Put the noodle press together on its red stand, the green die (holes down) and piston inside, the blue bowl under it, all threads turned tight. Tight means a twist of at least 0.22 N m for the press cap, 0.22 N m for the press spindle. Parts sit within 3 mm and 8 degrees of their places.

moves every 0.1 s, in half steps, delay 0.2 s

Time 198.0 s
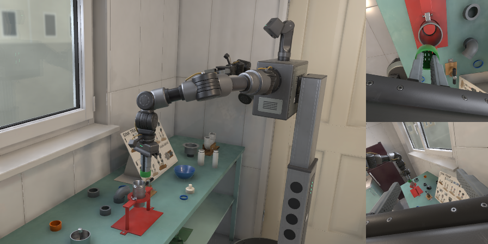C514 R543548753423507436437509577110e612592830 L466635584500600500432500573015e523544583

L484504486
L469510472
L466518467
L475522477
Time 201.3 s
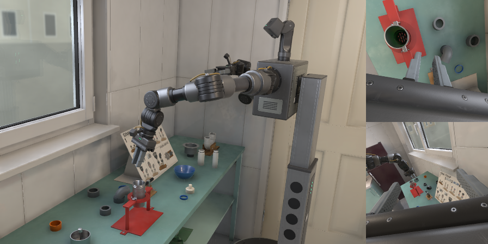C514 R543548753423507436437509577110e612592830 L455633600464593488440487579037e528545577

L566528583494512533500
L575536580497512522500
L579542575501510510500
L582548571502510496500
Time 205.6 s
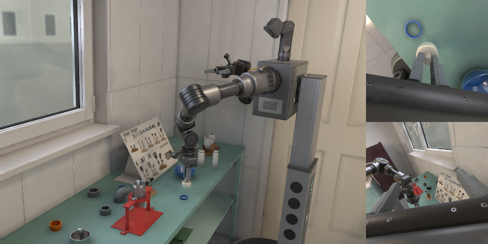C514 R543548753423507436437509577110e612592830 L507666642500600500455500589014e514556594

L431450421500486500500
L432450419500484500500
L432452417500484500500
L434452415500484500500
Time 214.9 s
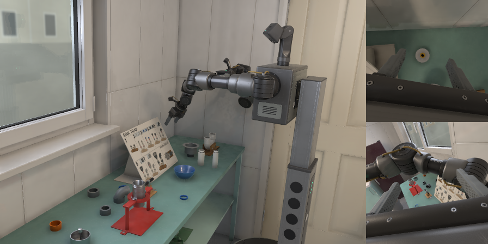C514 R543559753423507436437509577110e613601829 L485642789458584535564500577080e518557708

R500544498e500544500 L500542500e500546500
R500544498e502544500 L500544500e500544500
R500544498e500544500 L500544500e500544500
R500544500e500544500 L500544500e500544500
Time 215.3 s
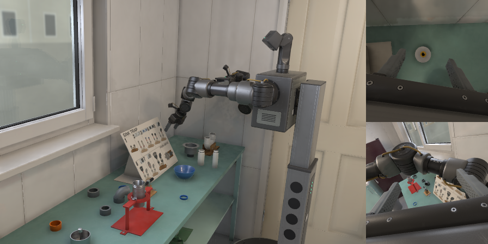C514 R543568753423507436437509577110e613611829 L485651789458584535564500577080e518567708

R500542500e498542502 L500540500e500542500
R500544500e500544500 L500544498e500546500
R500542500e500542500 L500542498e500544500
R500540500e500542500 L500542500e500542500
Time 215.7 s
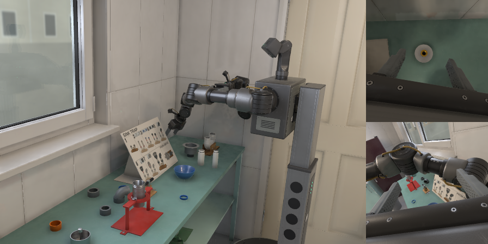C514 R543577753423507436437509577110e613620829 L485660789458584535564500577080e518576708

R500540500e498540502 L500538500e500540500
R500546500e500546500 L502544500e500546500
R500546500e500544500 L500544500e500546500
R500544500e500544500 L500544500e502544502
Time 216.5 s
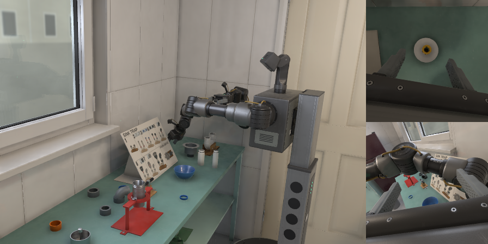C514 R543592753423507436437510577110e612636830 L485675789458584535564500577080e518592708

hold
hold
hold
hold
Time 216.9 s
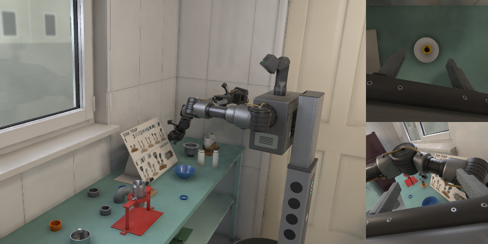C514 R543592753423507436437509577110e612636830 L485675789458584535564500577080e518592708

L491516505500500500493
L484532512
L480542516498500500500
L480540516
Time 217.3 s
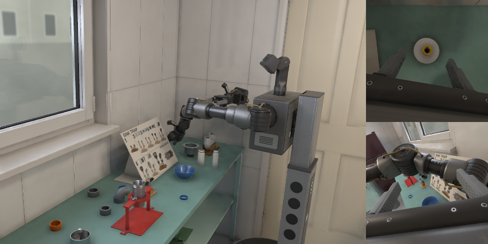C514 R543592753423507436437509577110e612636830 L483678790458584535564500577080e520595709

L484536514
L489530509
L493518505
hold
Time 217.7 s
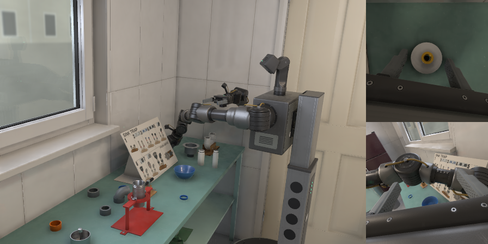C514 R543592753423507436437509577110e612636830 L480686793459584534564500577073e525602714

L500500500
L500500498500500500460
L500498498500500500460
L500500500500500500460
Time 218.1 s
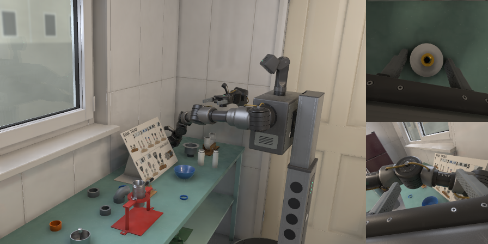C514 R543592753423507436437509577110e612636830 L480686793459584534564500577073e526603715

L500500500500500500460
L500500500500500500460
L500500500500500500490
L500500500500500500490
L500500500500500500490
hold
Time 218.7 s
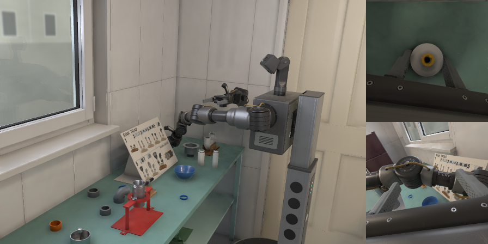C514 R543592753423507436437509577110e612636830 L480686793459584534564500577059e526603715

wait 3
L500486500
L500474500
L500466500
L500470498
L500480500
hold
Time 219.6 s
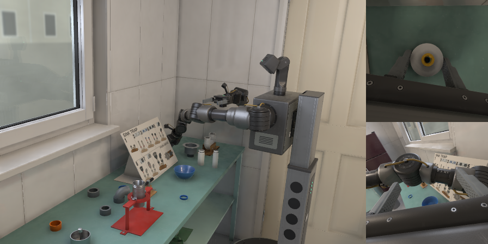C514 R543592753423507436437509577110e612636830 L480681793459584534564500577059e524599714

hold
hold
hold
R500498498 L500496498
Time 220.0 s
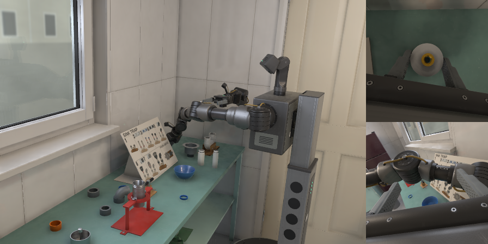C514 R543592753423507436437509577110e612636830 L480680793459584534564500577059e524598714

R500490500e500492500 L500490498e498490498
R500480500e502480500 L500480500e498478498
R502468500e502468500 L502468500e500468500
R502460498e500460500 L502458500e500460500
R502450498e498450502 L500448498e498452498
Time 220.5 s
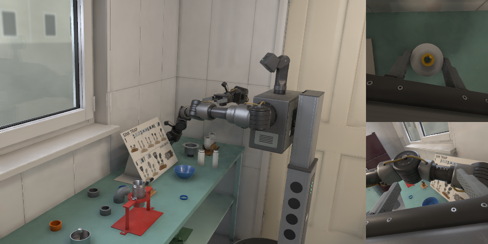C514 R543588753423507436437509577110e612633830 L480675793459584534564500577059e524595713

R500442498e494440503 L500440498e496444498
R500442500e496442503 L500442500e496444498
R500450500e498450502 L500450500e500450500
R500458500e502458500 L500458500e500456500
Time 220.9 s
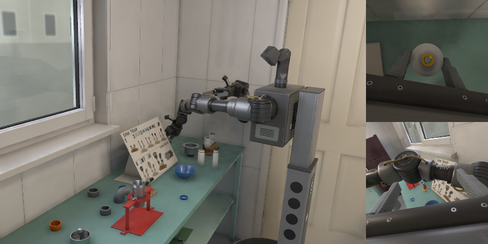C514 R543578753423507436437509577110e611622830 L480665793459584534564500577059e523584713

R500458500e500458500 L500456500e500456500
R500458500e500458500 L500456500e500458500
R500458498e500460500 L500458500e500458500
R502460498e502460498 L502460500e500460500
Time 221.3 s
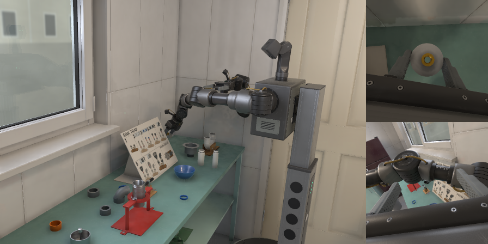C514 R543569753423507436437509577110e611613830 L479657793459584534564500577059e523576713

R502456500e500456500 L502454500e498456498
R502456500e500458500 L500456500e498456498
R500456500e500458500 L500456500e498456500
R500458498e500458500 L500456500e500456500
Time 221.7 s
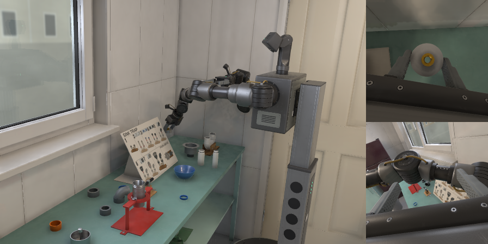C514 R543561753423507436437509577110e611605830 L480648793459584534564500577059e523567713

R500458498e500458500 L500456498e498458498
R500456500e500458500 L500456498e498456498
R500456500e500458500 L500458500e500456500
R500460500e502462498 L500460500e500458500
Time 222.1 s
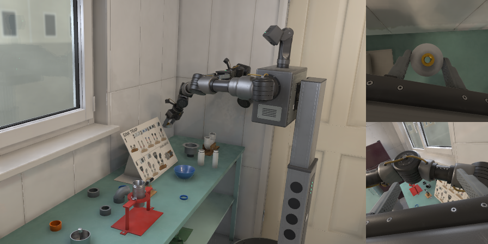C514 R543551753423507436437509577110e611596830 L480639793459584534564500577059e523559713

R500458498e500458500 L500456500e500458500
R500456500e500456500 L500456500e498456498
R500458498e500458500 L500456500e500456500
R502460500e502460498 L500458500e500458500
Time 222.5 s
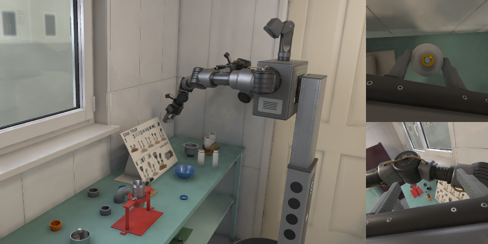C514 R543544753423507436437509577110e611588830 L479631793459584534564500577059e523551713

R502462498e504464497 L500460500e500460500
R500468500e507470495 L502470500e502466500
R500480498e506482497 L502480498e502478500
Le500490500
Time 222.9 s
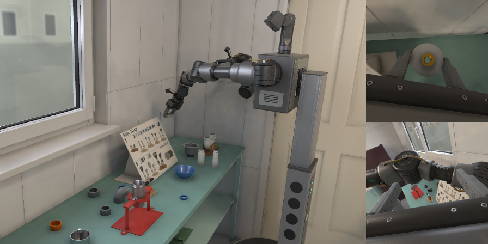C514 R543537753423507436437509577110e612580830 L479624793459584534564500577059e524543713

R500498500
hold
hold
L500496500
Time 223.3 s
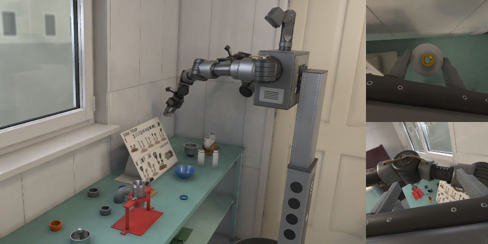C514 R543536753423507436437509577110e612580830 L480623793459584534564500577059e524542713

hold
L491492493500496500500
L472482480500490500500
L448470461502484500500
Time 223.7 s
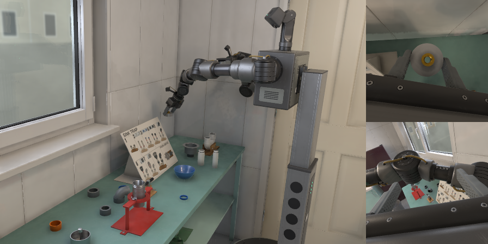C514 R543536753423507436437509577110e612580830 L479622792458584534563500578059e524541713

L431460443502478500500
L423458424500472500500
L425458412500468500500
L428464402500468500500
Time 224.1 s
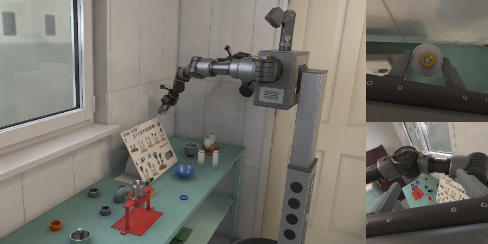C514 R543536753423507436437509577110e612580830 L465615780453584527549500587059e518537708

L434468397500468500500
L441474390498468500500
L448476385498468500500
L453480381500468500500
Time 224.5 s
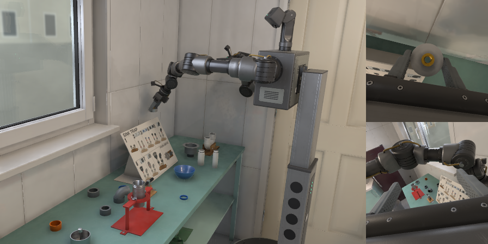C514 R543536753423507436437509577110e612580830 L454610762449584517532500595059e510532695

L459484380500468500500e467478425
L465488379500470500500
L469490377498470500500
L475494376498468500500
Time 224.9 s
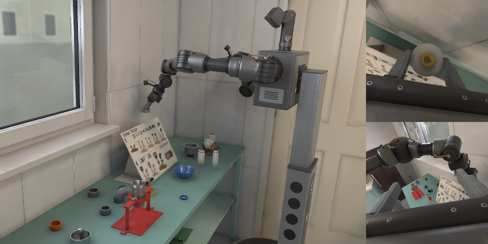C514 R543536753423507436437509577110e612580830 L444606735446584505508500600059e503528680

L477494376500468500500
L481498377500468500500
L484502371500468500500
L490504372500468500500
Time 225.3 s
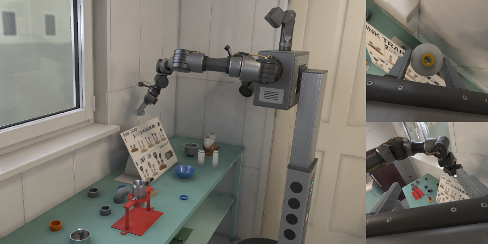C514 R543536753423507436437509577110e612579830 L440606711446584493486500599059e498527664

L494506372498468500500e495496425
L498508373498468500500e498482435
L502512375500470500500e501482432
L506514376500470500500
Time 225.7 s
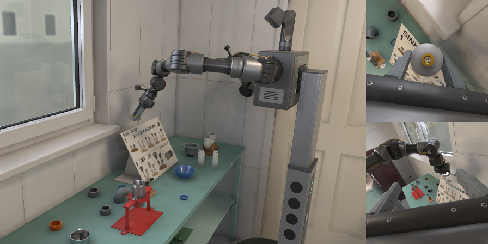C514 R543536753423507436437509577110e612579830 L439607688448584482468500595059e497526649

L508516376500468500500
L510520372498468500500
L514522373498468500500
L519524379500470500500
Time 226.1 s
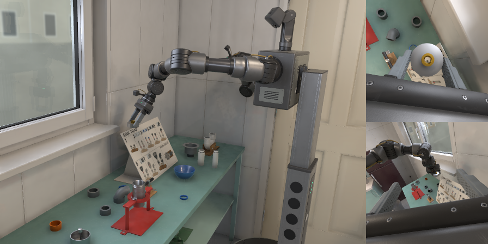C514 R543536753423507436437509577110e612579830 L440611663453584472448500586059e498527635

L523526380500468500500
L527530380500468500500
L531534381500468500500
L535536385500468500500
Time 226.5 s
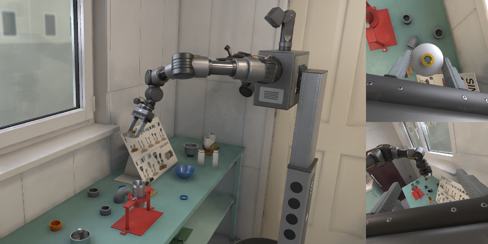C514 R543536753423507436437509577110e612579830 L445617636461584462429500571059e501530620

L539540386498468500500e519518442
L542542390498470500500e521516444
L548546393500470500500e525516447
L551548402500470500500
